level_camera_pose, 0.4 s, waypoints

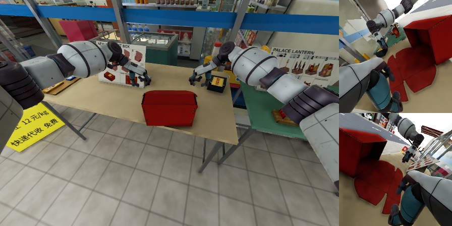R 194 451 659, -9 100 0, -99 -9 6, 20, tips 24 30 134, 25 86 137, 8 55 90. L -187 454 662, 9 100 -1, -100 9 -3, 21, tips 24 -29 135, 25 -86 137, 9 -55 89. Base. Head 0 48. Camera 1345, 0 74 67, 100 0 0
R549613415491600500401491506020t500500500i500500500m500500500 L453613416509600499400509497021t500500500i500500500m500500500 B500500500 E500500

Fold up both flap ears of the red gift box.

R549625415491600501400491502027t501495499i500506498m500500503 L453626416508600500400508502030t500506499i499494498m500500504
